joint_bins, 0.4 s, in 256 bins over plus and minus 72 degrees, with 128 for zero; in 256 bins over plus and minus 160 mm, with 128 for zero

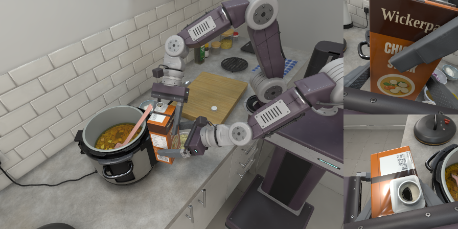R joints 43 10 107 46 53 -89, 453 -351 298, 60 22 -77, 35 -94 0, 61. L joints -46 44 87 122 26 -135, 443 -347 238, 31 -85 -42, -94 -34 0, 110. Torso joints 742. Camera 755 32 807, -49 -55 -68, -67 73 -10

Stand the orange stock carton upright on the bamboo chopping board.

128 128 128 128 128 128 119 128 128 128 128 129 128 134 128
